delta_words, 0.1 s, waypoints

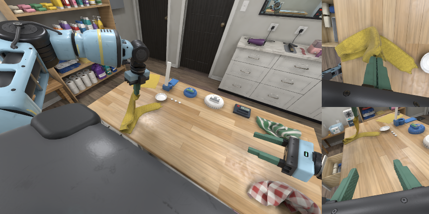R 330 374 179, -70 34 63, 68 2 74, 68. L -128 384 467, -19 98 -4, 71 17 68, 1. Base. Head 32 47. Camera 1391, 0 73 68, 100 0 0

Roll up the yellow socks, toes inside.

R left 1 down 1 tipaway 0 L right 11 down 7 away 1 tipnear 1 cw 3 tipright 1 close 1 B500500500 E503504
